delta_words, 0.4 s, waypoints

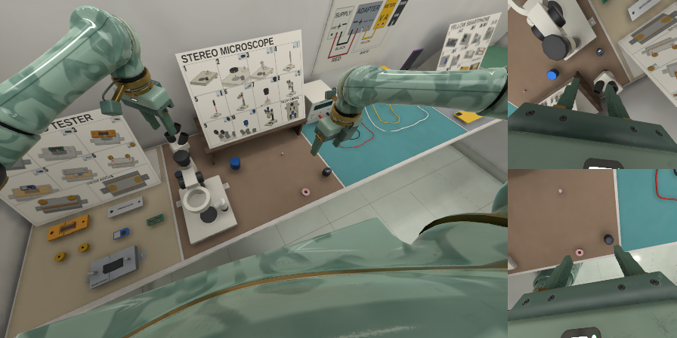R 231 428 345, 0 100 0, 91 0 41, 77. L -252 341 345, -1 100 1, -91 -1 40, 47. Base. Camera 605, 0 85 52, 100 0 0

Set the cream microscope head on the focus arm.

R right 0 L left 30 down 20 away 42 tipaway 1 ccw 34
